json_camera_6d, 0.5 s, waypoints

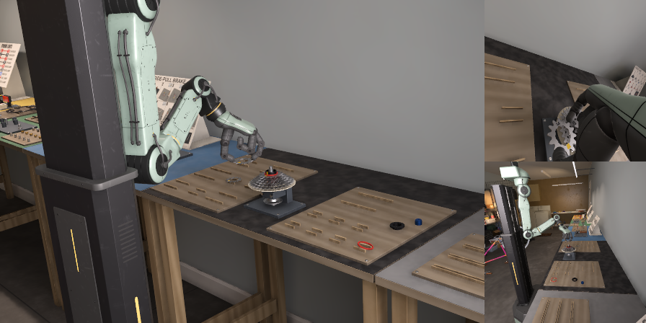R 2 -6 1913, 7 95 30, 100 -9 4, 32, tips 20 21 136, 21 91 137, 8 54 76, -13 51 68. Base. Camera 691, -8 -95 -29
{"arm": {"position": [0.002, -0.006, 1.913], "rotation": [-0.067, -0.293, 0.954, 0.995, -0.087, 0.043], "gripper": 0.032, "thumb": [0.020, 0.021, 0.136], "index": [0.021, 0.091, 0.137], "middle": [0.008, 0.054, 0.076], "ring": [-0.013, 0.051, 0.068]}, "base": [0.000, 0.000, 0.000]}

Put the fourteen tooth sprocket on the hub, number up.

{"arm": {"position": [0.075, -0.007, 1.858], "rotation": [0.141, -0.302, 0.943, 0.986, -0.041, -0.160], "gripper": 0.017, "thumb": [0.021, 0.025, 0.135], "index": [0.022, 0.086, 0.136], "middle": [0.008, 0.054, 0.076], "ring": [-0.013, 0.051, 0.069]}, "base": [0.000, 0.000, 0.000]}
